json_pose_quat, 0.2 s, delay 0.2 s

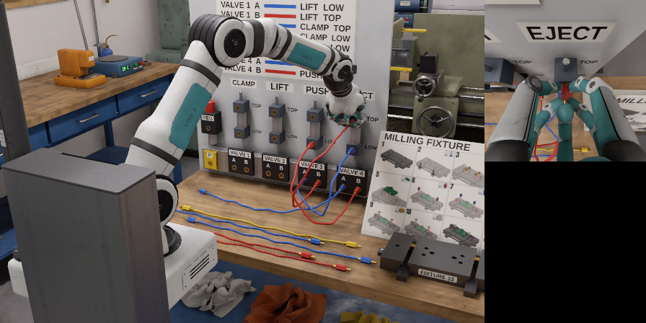R 795 -192 285, 62 0 -78, -63 -59 -50, 24, tips 0 -25 147, 23 -7 147, 2 15 145, 12 -17 93, -14 2 145. Base. Camera -719 -663 799, 81 45 -38, 47 -88 -3
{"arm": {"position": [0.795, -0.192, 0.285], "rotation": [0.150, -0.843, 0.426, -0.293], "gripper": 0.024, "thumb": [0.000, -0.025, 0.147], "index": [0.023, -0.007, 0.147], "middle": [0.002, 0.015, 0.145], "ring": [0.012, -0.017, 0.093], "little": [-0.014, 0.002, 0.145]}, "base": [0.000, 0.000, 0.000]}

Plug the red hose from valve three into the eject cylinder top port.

{"arm": {"position": [0.802, -0.188, 0.287], "rotation": [0.151, -0.841, 0.425, -0.298], "gripper": 0.010, "index": [0.022, -0.007, 0.147], "middle": [-0.002, 0.000, 0.137], "ring": [0.012, -0.017, 0.094], "little": [0.000, 0.002, 0.138]}}
